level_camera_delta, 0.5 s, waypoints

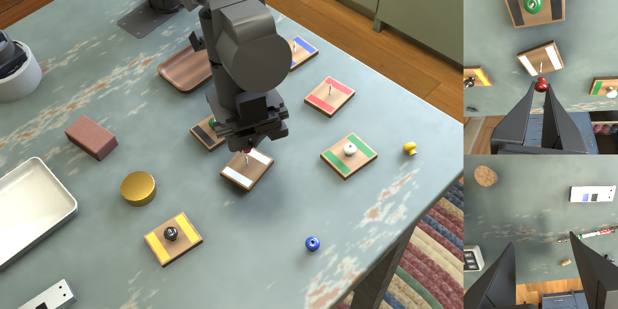R -336 470 98, -4 100 8, 69 -3 72, 75. L -29 524 388, 9 95 -31, 96 0 29, 17. Camera 586, -7 82 57, 100 9 0

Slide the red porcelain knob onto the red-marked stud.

L588494587499463500490
